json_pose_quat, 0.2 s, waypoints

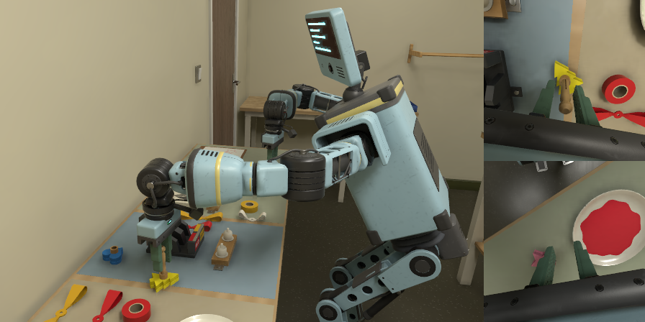R 406 10 78, 0 0 -100, 0 100 0, 30. L 394 720 62, -1 0 -100, -12 99 0, 30. Base. Camera -82 1304 575, 41 -85 -34, -90 -44 2
{"right": {"position": [0.406, 0.010, 0.078], "rotation": [0.001, 0.001, -1.000, 0.002], "gripper": 0.030}, "left": {"position": [0.394, 0.720, 0.062], "rotation": [0.005, 0.063, -0.998, -0.002], "gripper": 0.030}, "base": [0.000, 0.000, 0.000]}

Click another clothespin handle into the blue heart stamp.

{"right": {"position": [0.406, 0.011, 0.078], "rotation": [0.000, 0.001, -1.000, 0.002]}, "left": {"position": [0.394, 0.720, 0.079]}}
